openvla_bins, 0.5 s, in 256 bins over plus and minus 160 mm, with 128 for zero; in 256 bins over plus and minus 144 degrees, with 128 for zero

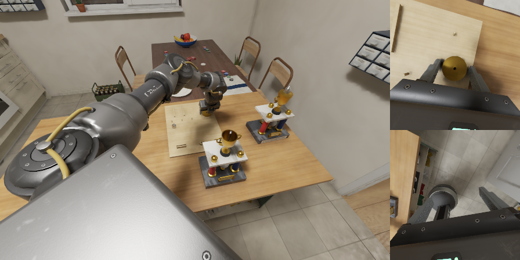R 578 211 311, 0 67 74, 76 48 -44, 110. L 73 -114 929, -8 29 95, 98 -15 13, 67. Base. Head 41 48. Camera 637, 0 -67 -74

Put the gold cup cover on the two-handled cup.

128 128 128 128 128 128 255 128 128 128 128 128 128 123 128 128 128 128 128
